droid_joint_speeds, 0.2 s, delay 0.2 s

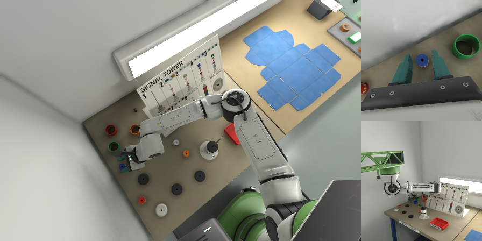R joints 36 79 -107 97 -101 30 -2, 822 254 42, 29 64 -71, 91 -42 0, 43. Torso joints 353. Base. Camera 602 138 860, 22 -25 -94, -70 -72 2

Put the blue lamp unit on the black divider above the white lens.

[-0.01, -0.02, -0.01, -0.02, 0.00, -0.01, -0.01, 0.76, 0.000, 0.000, 0.000, 0.00]
